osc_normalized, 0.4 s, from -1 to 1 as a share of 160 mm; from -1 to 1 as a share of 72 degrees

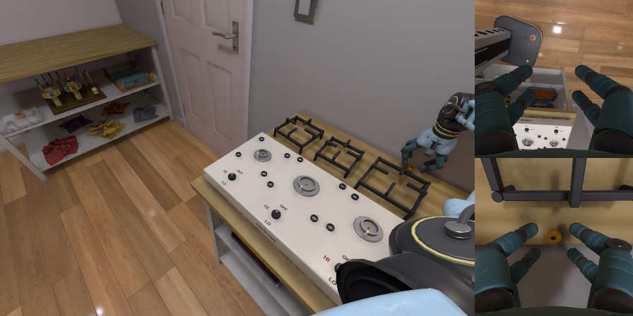R 253 -788 55, 3 -11 -99, 97 25 0, 36, tips 19 -26 131, 19 26 131, -19 25 131, -19 -26 131. L 303 239 317, 0 0 -100, 94 33 0, 49, tips 19 33 131, 19 -33 131, -19 -33 131, -19 33 131. Base. Head -29 46. Camera 123 -40 561, 61 -33 -72, -48 -88 0

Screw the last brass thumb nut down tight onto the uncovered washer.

[0.000, 0.000, 0.000, 0.000, 0.000, 0.000, 0.36, 0.000, 0.000, 0.000, 0.000, 0.000, 0.000, 0.000, 0.000, 0.000, 0.000, 0.000, 0.000, 0.000, 0.000, 0.000, 0.000, 0.000, 0.000, 0.11, 0.000, 0.000, 0.000, 0.000, 0.000, 0.000, 0.000, 0.000, 0.000, 0.000, 0.000, 0.000, 0.000, 0.000, 0.000, 0.000, 0.000]
